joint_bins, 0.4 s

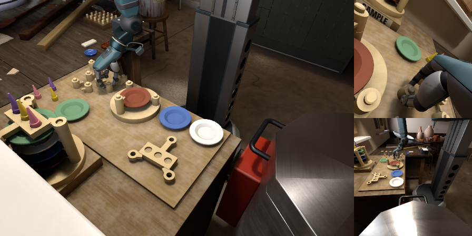R joints 23 82 106 -45 1, 476 -159 765, 1 1 -100, 92 -40 1, 12, tips 15 27 124, 15 64 126, 7 43 71. Torso joints 835. Camera 912 448 1294, -60 -40 -70, -60 80 5

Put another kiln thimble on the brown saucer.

119 131 130 112 36 24 128 128 128 128 128 128 128 128 128 128
